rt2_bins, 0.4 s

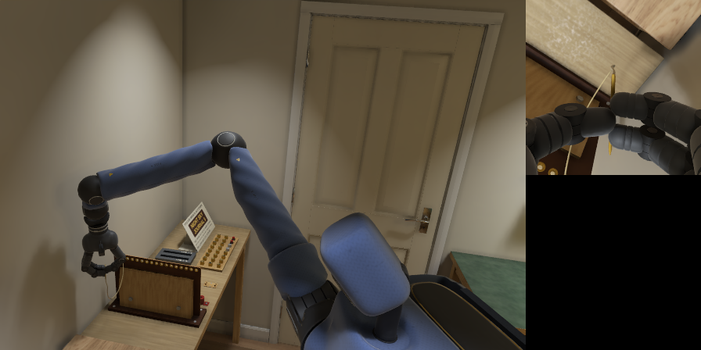R 633 -783 258, -3 -11 -99, 99 11 -5, 0, tips 0 -10 158, 15 7 159, -15 7 159. Base. Camera 442 475 1073, -26 -91 -33, -97 25 7

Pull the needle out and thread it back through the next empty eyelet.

0 110 89 105 117 121 60 255 128 128 128 128 128 128 128 128 128 128 128 128
